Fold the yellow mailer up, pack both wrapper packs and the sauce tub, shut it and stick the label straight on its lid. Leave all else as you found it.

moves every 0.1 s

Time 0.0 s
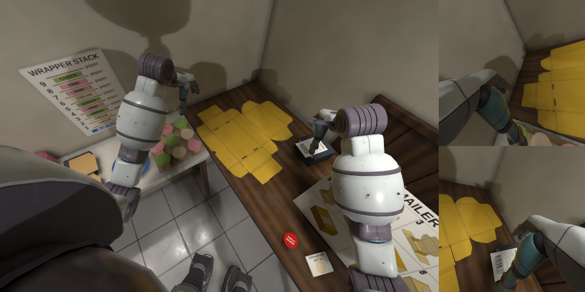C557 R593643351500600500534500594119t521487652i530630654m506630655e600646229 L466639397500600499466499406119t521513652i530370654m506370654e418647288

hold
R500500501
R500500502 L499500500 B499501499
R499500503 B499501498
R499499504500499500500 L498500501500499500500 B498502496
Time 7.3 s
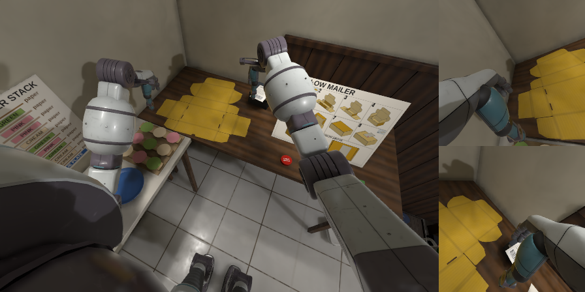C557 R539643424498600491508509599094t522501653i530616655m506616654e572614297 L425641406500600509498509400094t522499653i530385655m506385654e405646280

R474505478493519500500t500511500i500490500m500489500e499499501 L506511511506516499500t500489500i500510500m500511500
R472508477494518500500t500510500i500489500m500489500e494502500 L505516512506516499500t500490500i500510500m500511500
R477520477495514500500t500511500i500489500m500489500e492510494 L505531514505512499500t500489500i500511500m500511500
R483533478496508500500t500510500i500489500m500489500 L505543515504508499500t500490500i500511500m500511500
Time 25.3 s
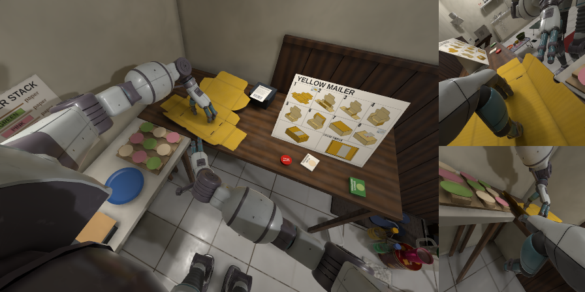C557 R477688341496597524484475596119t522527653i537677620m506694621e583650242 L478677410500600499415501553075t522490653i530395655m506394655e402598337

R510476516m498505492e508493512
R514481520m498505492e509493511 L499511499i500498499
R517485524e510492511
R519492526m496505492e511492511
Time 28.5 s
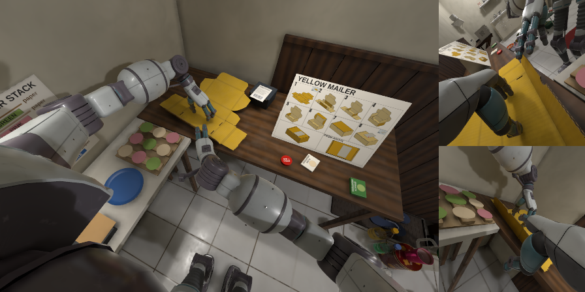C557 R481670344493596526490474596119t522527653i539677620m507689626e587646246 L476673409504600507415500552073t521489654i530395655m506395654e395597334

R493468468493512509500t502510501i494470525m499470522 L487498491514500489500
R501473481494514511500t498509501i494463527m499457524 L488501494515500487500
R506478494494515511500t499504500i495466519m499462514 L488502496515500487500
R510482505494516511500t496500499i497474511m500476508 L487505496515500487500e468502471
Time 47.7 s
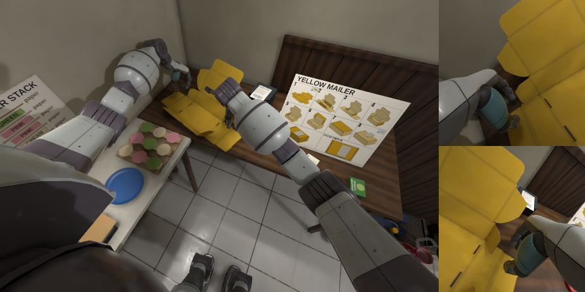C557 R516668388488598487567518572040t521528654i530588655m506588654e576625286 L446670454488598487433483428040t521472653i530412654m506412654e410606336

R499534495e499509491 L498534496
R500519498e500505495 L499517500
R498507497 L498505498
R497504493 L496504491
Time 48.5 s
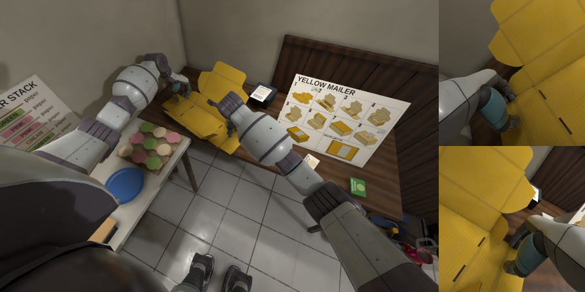C557 R519675382489598487564517575040t521528654i530588655m506588654e580630279 L446677444489599487436483425040t521472653i530411654m506412654e404614327

R517500486500496500500 L511501476500496500500i500501501
R518500486500496500500 L513501477499496500500
R519500486500496500500e524500487 L514501477499497500500
R521500487500497500500 L516502477499497500500
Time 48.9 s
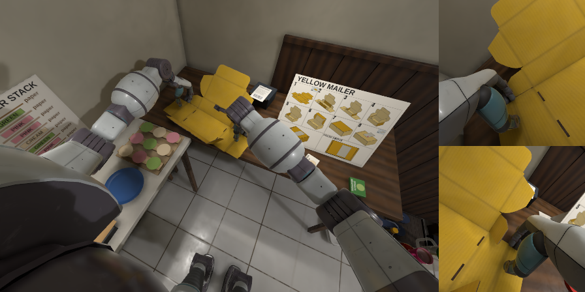C557 R526675376490599487560517578040t521528654i530588655m506588654e588631274 L451677435489599487440483422039t521472653i530413655m506412654e399618319

R522500487499497500500 L516502478499497500500
R523500487499497500500 L517502479499497500500i500499500
R523500487499497500500 L516502479499498500500
R523500487500498500500 L517502479499498500500i500498500
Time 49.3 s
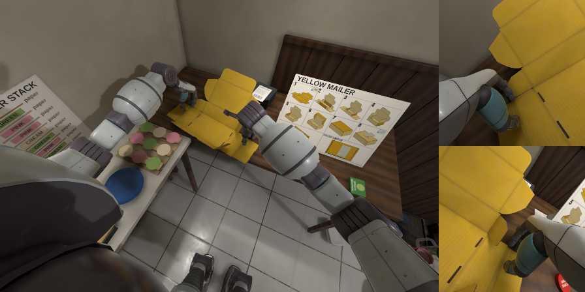C557 R535675371490599486556517581040t521528654i530588655m506588654e597631268 L457677426490599486443483419039t521472653i529413655m506412654e396622314

R522500487500498500500 L516502479499498500500
R521500487500497500500e522496485 L517502479499498500500
R521500487e522495486 L517502479499498500500
R522500487500498500500 L517502479499498500500
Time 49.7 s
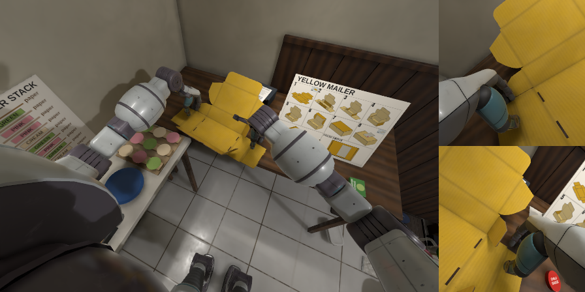C557 R544675366491599486554517582040t521528654i530588655m506588654e605630261 L464677418491599486446483417040t521472653i529412655m506412654e395625309

R521501486499498500500 L517502478499497500500
R519500486499497500500 L516502478
R517499488500497500500 L514502479499498500500i501498499
R515500488500498500500 L511502481499498500500
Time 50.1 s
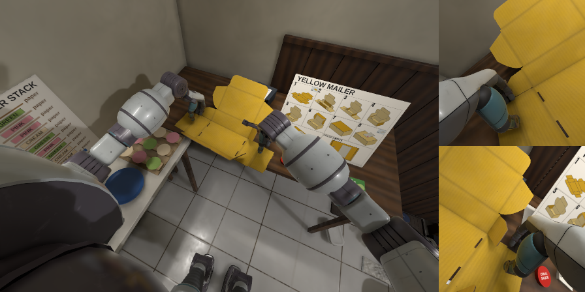C557 R551675360491599486551517585040t521528654i530588655m506588654e612629254 L470677409491599486449483416040t521472653i530412654m506412654e395628305

R512500488500498501500 L509502482499498500500i501499500
R509500488 L506501483499498500500
R506500493500499500500 L503501488
hold
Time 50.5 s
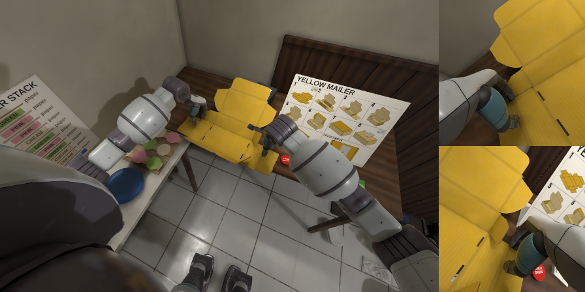C557 R554675356491599486549517585040t521528654i530588655m506588654e616628249 L472677404492599485451483414040t521472653i530411654m506412654e393630301

hold
L500502501
L500502500500500501500
hold
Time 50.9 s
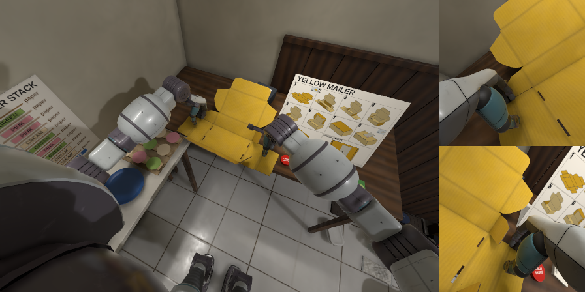C557 R554676356491599485549517585040t521528654i530588655m506588654e616628249 L472677404492599485451483414040t521472653i530412654m506412654e394630301

Li500499501
hold
R500488501t500498500i500502500m500502500 L497492502499500499500t500498500i500499500m500502500
R502466501500499500500t500494500i500505500m500506500e508489509 L492475505498500497500t500497500i499502500m500501500
R501452501502495500500t500491500i500509500m500509500e513483510 L487467506497499493500t501489498i499508498m500504499
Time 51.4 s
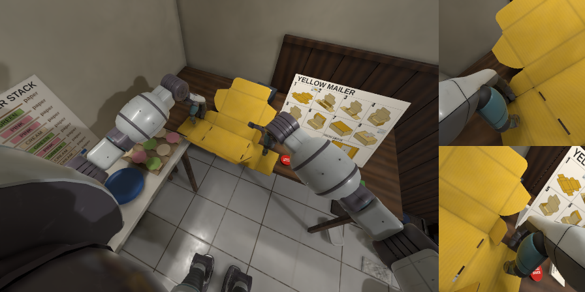C557 R554670356491599486549517586044t521526654i530590655m506590654e617627250 L471673404493599484451483414038t522471653i530411655m506413654e392629301

R496455498505490499500t500489500i500510500m500511500e516483504 L484475501495499488500t502481496i499514497m500506498
R492469494507485498500t500489500i500511500m500511500 L482490494494498484500t500503501i501500500m500501500
R490477493508483498500t500491500i500509500m500509500 L482495492494498482500t499508502i501495501
R490483495509482499500m500505500 L484497492494498482500
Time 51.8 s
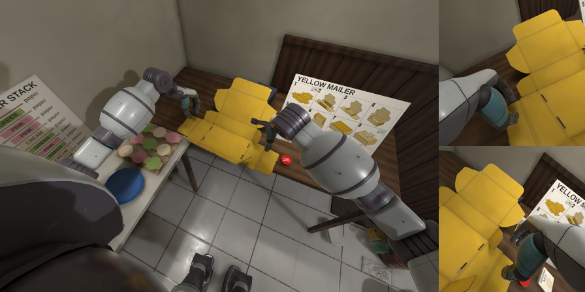C557 R552655355496600493533508594070t521513654i530603655m506604654e624621250 L465666403513597478450487414029t522466652i530416654m506416654e386628298

R491488496509482499500 L485499491494498482500i500498501
R491491496509482499500 L485500488494498482500
R490492496509482498500 L485501484496498481500
R489494495509482498500 L485502479498498481500
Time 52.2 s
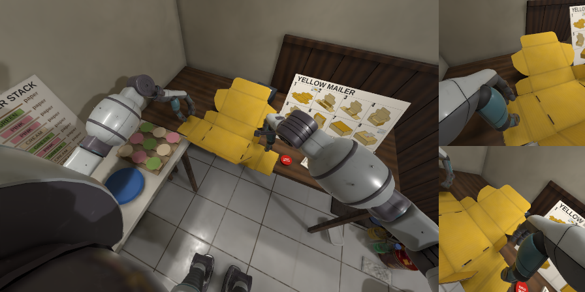C557 R548651354499600505508495600074t521511654i530606655m506605654e629618245 L460665398537589472449494414034t521469653i530414655m506415654e382630288

R488496496509482498500 L485504475500499481500
R488498497509483497500e512491490 L487505473502501481500
R488500499508483495500 L488507471504501481500
R487502500508483493500 L489509469505502482500
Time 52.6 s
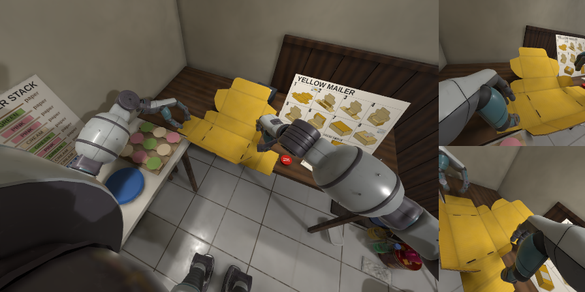C557 R544650354501598518483483597074t521511654i530606655m506606654e634615242 L456666388559577474450509414034t521469653i530414655m506415654e382636272

R486502501507484492500 L489510467506502483500
R486502501507484490500 L492508474505501486500
R486501502506485489500 L496505485503501492500
R486502502506485488500
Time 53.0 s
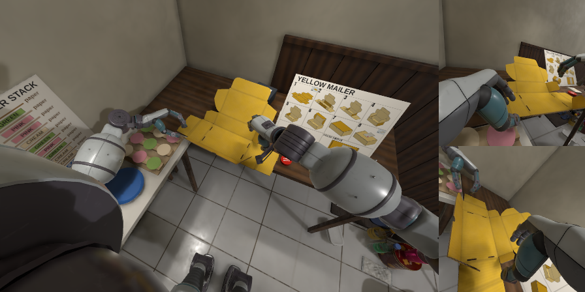C557 R539650355510595528460478589074t521511654i530606655m506606654e635613244 L453668378572566479452525416034t521469653i530414655m506415654e385642259

R486502503506486488500
R486503502506486488500
R484502502506486488500
R483502503506486487500
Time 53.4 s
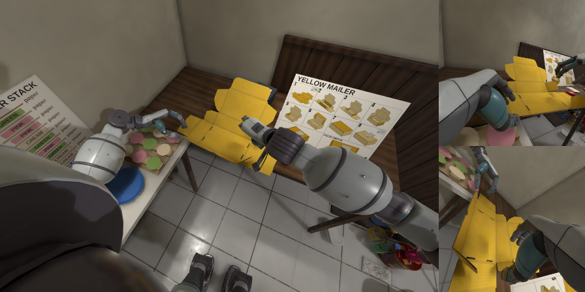C557 R533651356519590540439479577074t521511654i530606655m506606654e633612249 L453668378572566478451525416034t521469653i530414655m506415654e385642259

R483503504505487486500e495493521
R481504505505487486500e493494523
R478505506506487486500e490496523
R472510507505489488500
